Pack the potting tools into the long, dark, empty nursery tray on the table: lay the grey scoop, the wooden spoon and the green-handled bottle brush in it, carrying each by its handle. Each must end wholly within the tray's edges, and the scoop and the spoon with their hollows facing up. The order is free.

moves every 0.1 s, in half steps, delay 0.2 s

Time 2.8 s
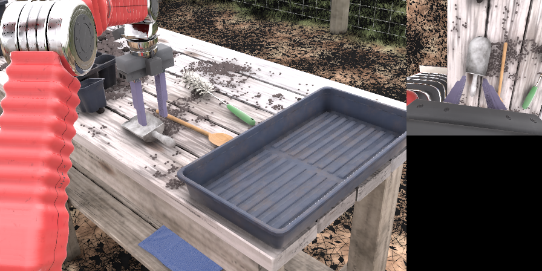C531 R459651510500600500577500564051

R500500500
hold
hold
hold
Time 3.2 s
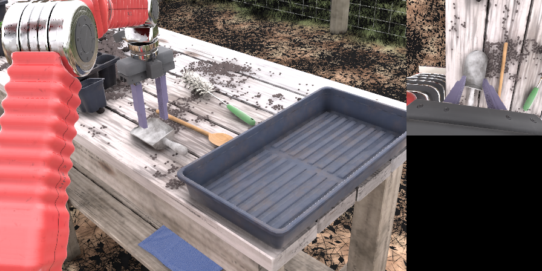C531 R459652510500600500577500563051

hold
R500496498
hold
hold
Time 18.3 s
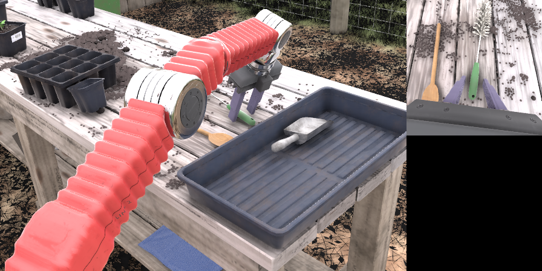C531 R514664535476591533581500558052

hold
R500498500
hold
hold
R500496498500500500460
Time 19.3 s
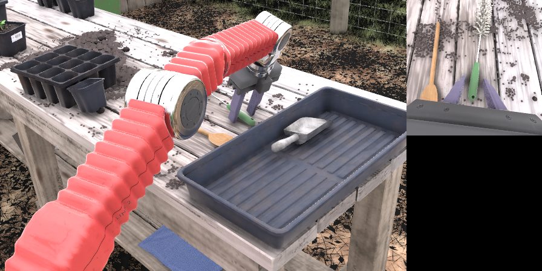C531 R514665536476591533581500558052

hold
R500498498500500500460
R500498498500500500460
hold
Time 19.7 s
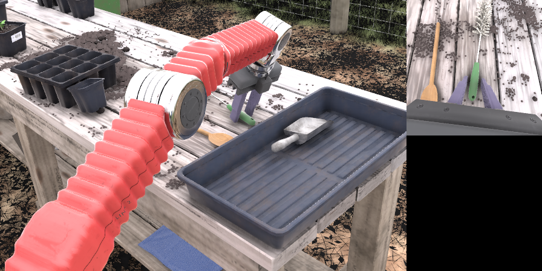C531 R514665536476591533581500558035

hold
hold
R500494500
R500480500
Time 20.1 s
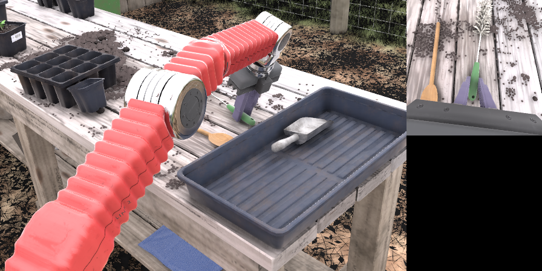C531 R514665535476591533581500558024

R500462500
R498438498
R497420494
R504404481500504500500
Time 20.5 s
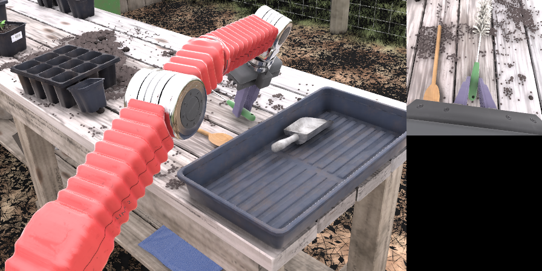C531 R514661535476591533581500558023

R510402469500508500500
R517422456500514500500
R518452449500522500500
R519470443500526500500
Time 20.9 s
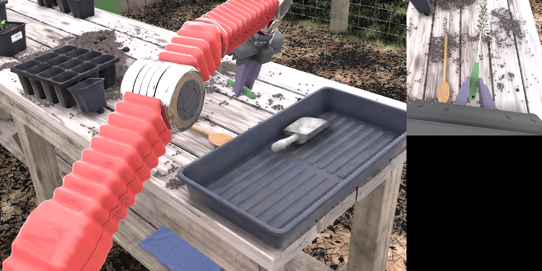C531 R516642531478591534584500555023

R520478435500532500500
R523488427500536500500
R524494420500538500500
R524496418498538500500
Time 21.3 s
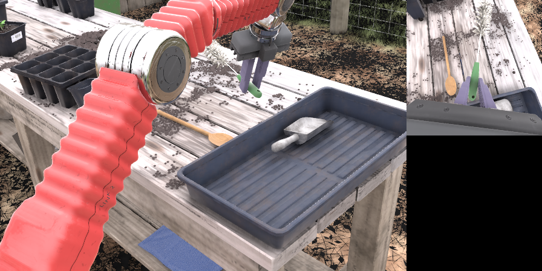C531 R520637519485591538593500537023

R526496420498540500500
R525496422498540498500
R526498420500538498500
R526496420500538500500
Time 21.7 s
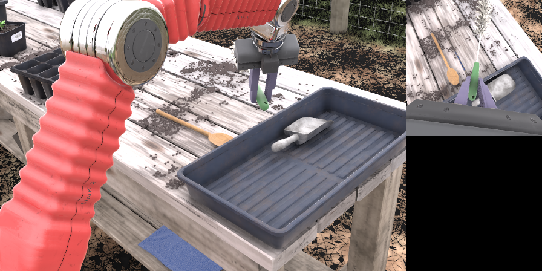C531 R525637503496591541600501510023

R526496420500538500500
R526496420498540500500
R524498420498540500500
R524498418498538500500
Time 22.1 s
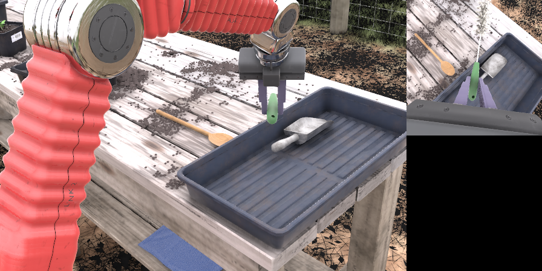C531 R531637487507591541598500482023

R526496418498538498500
R526496418500538498500
R526498418500540500500
R524502418500540500500
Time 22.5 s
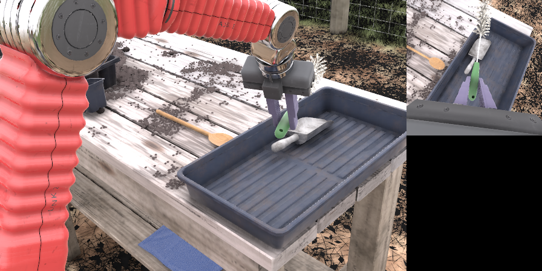C531 R536637471518591536590500456023

R526514416498538500500
R524530420498534500500
R520554435498522500500
R512570454500510498500
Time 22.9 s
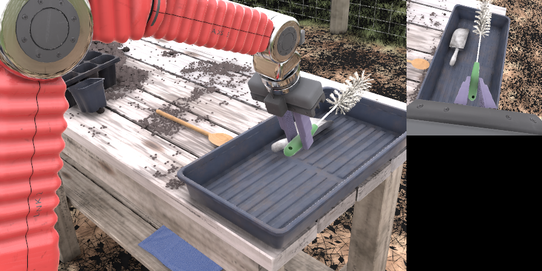C531 R542640454527591530574500433023

R505576475
R501568490
R500558498
R500544500500500500500
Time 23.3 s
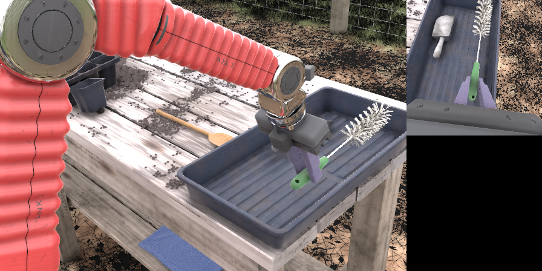C531 R544654446529591528569500428023

R498530500
R498516500
R500508500
R500504500500500500518
